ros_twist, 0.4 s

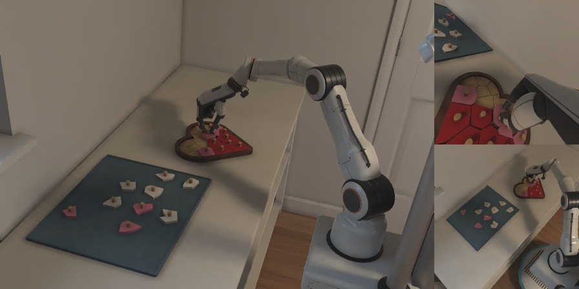R 670 -389 830, 2 2 -100, 97 24 2, 0, tips 22 52 177, 23 83 179, 9 63 92, -14 60 81, -31 59 74. Base. Camera 159 1271 1775, 24 -83 -50, -95 -31 7

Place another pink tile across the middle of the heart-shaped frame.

twist: {linear: {x: -0.004, y: 0.001, z: -0.019}, angular: {x: 0.00, y: 0.00, z: 0.00}}
gripper: {position: 0.000}
thumb: {thumb_x: 0.000, thumb_y: 0.000, thumb_z: 0.000}
index: {index_x: 0.000, index_y: 0.000, index_z: 0.000}
middle: {middle_x: 0.000, middle_y: 0.000, middle_z: 0.000}
ring: {ring_x: 0.000, ring_y: 0.000, ring_z: 0.000}
little: {little_x: 0.000, little_y: 0.000, little_z: 0.000}
cmd_vel: {linear: {x: 0.000, y: 0.000}, angular: {z: 0.000}}
